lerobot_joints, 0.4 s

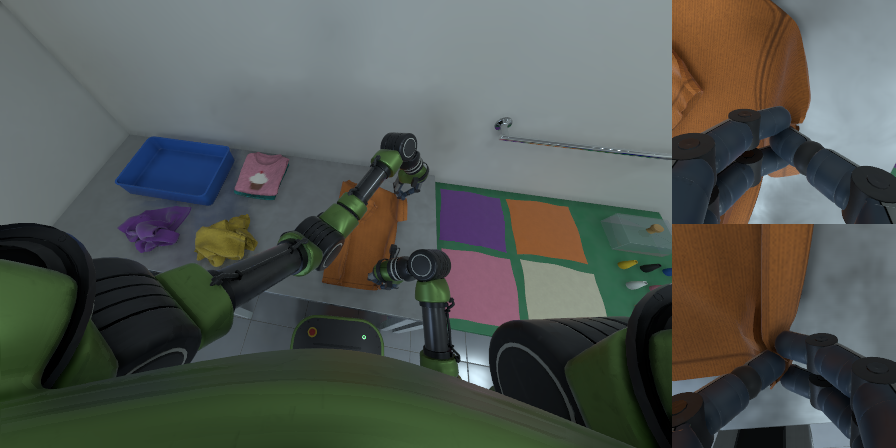R joints -7 -26 135 39 -97 111, 290 -126 39, 0 0 -100, -9 -100 0, 0, tips 0 -8 145, 12 4 146, -12 4 146. L joints -34 40 64 32 -79 127, 596 -194 101, 1 0 -100, 5 -100 0, 0, tips 0 0 144, 12 -5 147, -12 -1 145. Torso joints 598. Base. Head 5 62. Camera 97 4 784, 47 4 -88, 9 -100 0
{"right_j1.pos": -7.1, "right_j2.pos": -26.3, "right_j3.pos": 135.4, "right_j4.pos": 39.3, "right_j5.pos": -96.9, "right_j6.pos": 111.5, "right_grip.pos": 0, "right_thumb_x.pos": 0.0, "right_thumb_y.pos": -8.1, "right_thumb_z.pos": 144.8, "right_index_x.pos": 11.5, "right_index_y.pos": 3.5, "right_index_z.pos": 146.3, "right_middle_x.pos": -11.5, "right_middle_y.pos": 4.1, "right_middle_z.pos": 146.1, "left_j1.pos": -33.9, "left_j2.pos": 40.5, "left_j3.pos": 63.6, "left_j4.pos": 31.6, "left_j5.pos": -78.8, "left_j6.pos": 127.2, "left_grip.pos": 0, "left_thumb_x.pos": 0.0, "left_thumb_y.pos": 0.3, "left_thumb_z.pos": 143.6, "left_index_x.pos": 11.5, "left_index_y.pos": -4.9, "left_index_z.pos": 147.0, "left_middle_x.pos": -11.5, "left_middle_y.pos": -1.4, "left_middle_z.pos": 144.9, "t1.pos": 597.6, "forward.pos": 0.0, "left.pos": 0.0, "turn_left.pos": 0.0, "pan.pos": 5.1, "tilt.pos": 62.0}

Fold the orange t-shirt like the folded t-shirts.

{"right_j1.pos": -11.6, "right_j2.pos": -25.2, "right_j3.pos": 136.1, "right_j4.pos": 38.3, "right_j5.pos": -95.5, "right_j6.pos": 116.0, "right_grip.pos": 0, "right_thumb_x.pos": 0.0, "right_thumb_y.pos": 18.5, "right_thumb_z.pos": 128.4, "right_index_x.pos": 11.5, "right_index_y.pos": -17.0, "right_index_z.pos": 134.8, "right_middle_x.pos": -11.5, "right_middle_y.pos": -15.0, "right_middle_z.pos": 135.4, "left_j1.pos": -29.2, "left_j2.pos": 38.3, "left_j3.pos": 71.7, "left_j4.pos": 34.7, "left_j5.pos": -89.3, "left_j6.pos": 123.0, "left_grip.pos": 0, "left_thumb_x.pos": 0.0, "left_thumb_y.pos": -22.8, "left_thumb_z.pos": 128.1, "left_index_x.pos": 11.5, "left_index_y.pos": 17.1, "left_index_z.pos": 135.1, "left_middle_x.pos": -11.5, "left_middle_y.pos": 14.6, "left_middle_z.pos": 135.7, "t1.pos": 597.6, "forward.pos": 0.1, "left.pos": 0.0, "turn_left.pos": 0.0, "pan.pos": 5.1, "tilt.pos": 62.0}
